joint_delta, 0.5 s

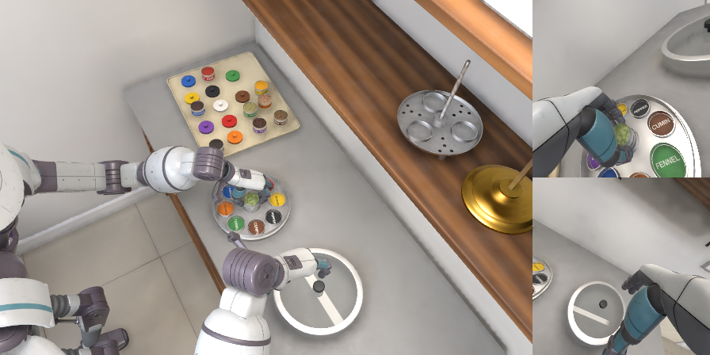R joints 88 58 -39 119 -122 93 -135, 707 -294 271, 0 0 -100, 100 0 0, 119, tips 21 -14 152, 30 130 154, 6 130 155. L joints 61 20 -30 111 18 -94 28, 744 77 47, 0 0 -100, -99 15 0, 47, tips 22 -23 153, 30 -89 155, 6 -90 155. Torso joints 405. Base. Camera 490 -639 1353, 21 50 -84, 92 -40 0

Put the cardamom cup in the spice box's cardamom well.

R500500500500500501500500 L524504518517523461494521t500510500i500487500m500488500 B500500500
